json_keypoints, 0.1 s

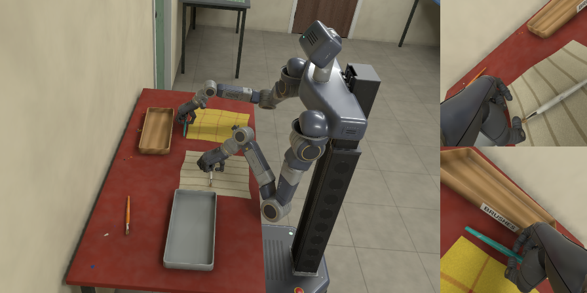R 551 -366 15, 0 0 -100, 100 4 0, 2, tips 18 34 106, 19 58 108, 7 44 67, -10 41 60, -21 40 54. L 400 48 72, 0 0 -100, -100 -1 0, 20, tips 17 -22 106, 17 -71 108, 6 -44 74, -10 -40 65, -21 -40 59. Base. Camera 400 1295 1135, -2 -80 -60, -100 -4 8
{"right": {"points": [551.3, -366.6, 135.4, 540.3, -366.7, 15.5, 561.9, -365.9, 15.4], "thumb": [18.3, 33.9, 105.8], "index": [18.8, 57.5, 107.5], "middle": [6.6, 43.6, 66.8], "ring": [-9.7, 40.9, 59.7], "little": [-21.1, 40.4, 54.0]}, "left": {"points": [400.0, 48.7, 191.9, 380.3, 48.1, 71.9, 420.4, 48.5, 72.0], "thumb": [17.1, -22.5, 106.3], "index": [16.9, -71.3, 107.8], "middle": [6.2, -43.8, 74.2], "ring": [-9.5, -40.0, 65.4], "little": [-21.5, -39.5, 59.1]}, "base": [0.0, 0.0, 0.000]}

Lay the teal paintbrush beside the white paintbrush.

{"right": {"points": [549.2, -359.7, 160.5, 537.6, -359.8, 40.7, 558.2, -359.0, 40.4], "thumb": [18.3, 38.9, 103.8], "index": [19.8, 51.5, 105.5], "middle": [6.6, 44.6, 64.8], "ring": [-9.7, 41.9, 57.8], "little": [-21.1, 41.4, 52.0]}, "left": {"points": [400.0, 95.8, 201.6, 380.2, 95.6, 81.5, 420.5, 95.9, 81.6], "thumb": [17.0, -22.4, 106.4], "index": [16.5, -70.9, 107.7], "middle": [6.3, -43.8, 74.3], "ring": [-9.5, -39.6, 64.9], "little": [-21.3, -39.5, 59.2]}, "base": [-0.1, 0.1, 0.000]}
